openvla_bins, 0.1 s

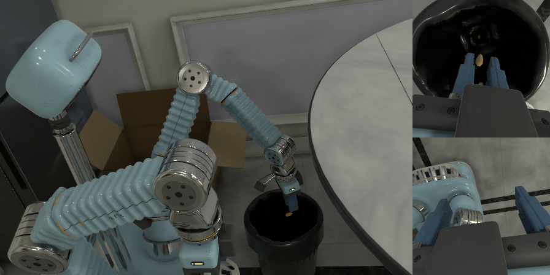R 12 227 668, 17 80 57, -12 59 -80, 94. L 269 210 1341, 26 78 57, 21 53 -82, 22. Camera 1283, -17 -80 -57

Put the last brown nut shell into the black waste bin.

128 128 128 128 128 128 255 128 128 128 128 128 128 78
